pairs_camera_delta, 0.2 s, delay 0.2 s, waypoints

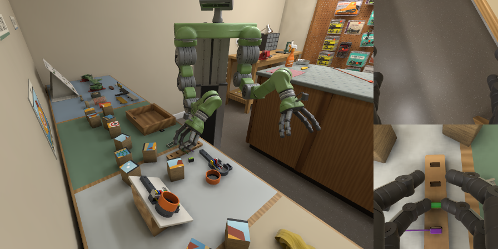R -27 97 840, -57 82 -2, -60 -40 69, 22, tips 18 -19 147, 18 19 147, -18 12 145, -18 -12 145. L 476 29 765, 19 95 -24, -96 14 -23, 126, tips 18 74 147, 18 -74 147, -18 -74 147, -18 74 147. Base. Camera 1430, 0 -87 -50

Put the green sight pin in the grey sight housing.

R: position x=+0 y=-9 z=-5 grip=+1 thumb thumb_x=+0 thumb_y=+0 thumb_z=+0 index index_x=+0 index_y=+0 index_z=+0 middle middle_x=+0 middle_y=-19 middle_z=-9 ring ring_x=+0 ring_y=+19 ring_z=-9 | L: position x=+0 y=+1 z=+0 rotation rx=+0.1 ry=-0.1 rz=+0.3 | base forward=+0 left=+0 turn_left=+0.0
